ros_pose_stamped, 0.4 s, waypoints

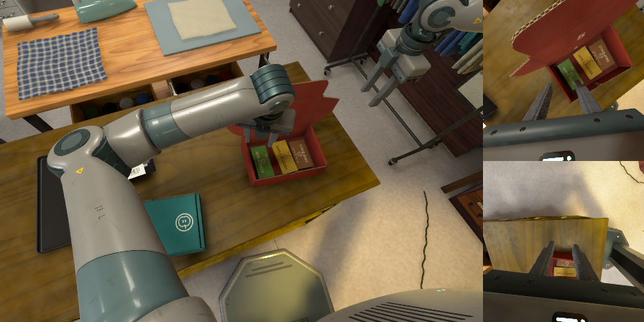R 587 -282 242, 0 0 -100, -100 -1 0, 44. L 535 57 182, 15 -7 -99, -39 -92 0, 54. Base. Camera 215 211 781, 40 -14 -91, -21 -98 5
right_pose: {position: {x: 0.5867, y: -0.2818, z: 0.2418}, orientation: {x: 0.710, y: -0.704, z: -0.001, w: 0.001}}
right_gripper: {position: 0.0437}
left_pose: {position: {x: 0.5355, y: 0.0565, z: 0.1817}, orientation: {x: 0.976, y: -0.200, z: 0.082, w: 0.018}}
left_gripper: {position: 0.0541}
base: {forward: 0.0000, left: 0.0000, turn_left: 0.000}

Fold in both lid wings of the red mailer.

right_pose: {position: {x: 0.6161, y: -0.2015, z: 0.2434}, orientation: {x: 0.710, y: -0.704, z: -0.001, w: 0.000}}
left_pose: {position: {x: 0.5596, y: 0.1133, z: 0.2374}, orientation: {x: 0.858, y: -0.488, z: 0.127, w: 0.099}}
left_gripper: {position: 0.0496}
base: {forward: 0.0000, left: 0.0000, turn_left: -0.001}
